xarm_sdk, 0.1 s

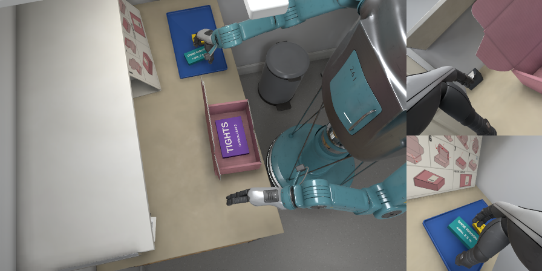R 510 -370 98, 10 1 -99, 36 -93 3, 76, tips 15 1 125, 21 92 126, 4 92 125. L 497 219 143, 34 -6 -94, -93 16 -34, 96, tips 15 12 123, 21 -106 124, 4 -106 125. Base. Camera 641 353 1135, -5 -35 -94, -98 21 -2
right.set_servo_cartesian([510.2, -369.8, 97.5, 178.5, -5.7, 21.3])
right.set_gripper_position(672)
right.move_thumb(15.4, 1.2, 124.6)
right.move_index(21.0, 92.2, 125.6)
right.move_middle(4.2, 92.1, 125.5)
left.set_servo_cartesian([497.2, 218.9, 142.6, -160.1, 0.1, -99.9])
left.set_gripper_position(850)
left.move_thumb(14.7, 12.1, 123.0)
left.move_index(21.4, -105.9, 124.1)
left.move_middle(4.5, -106.5, 125.1)
base.move(0.0, 0.0, 0.0)

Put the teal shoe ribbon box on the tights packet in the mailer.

right.set_servo_cartesian([521.1, -410.5, 78.1, 179.5, -1.3, 13.1])
right.set_gripper_position(671)
right.move_thumb(15.3, 1.1, 124.5)
right.move_index(20.9, 91.7, 125.5)
right.move_middle(4.2, 92.3, 125.5)
left.set_servo_cartesian([497.3, 219.0, 142.8, -160.1, 0.1, -99.9])
left.set_gripper_position(846)
left.move_thumb(14.7, 12.2, 123.4)
left.move_index(21.3, -105.9, 124.3)
left.move_middle(4.5, -106.3, 125.5)
base.move(0.1, 0.0, 0.0)
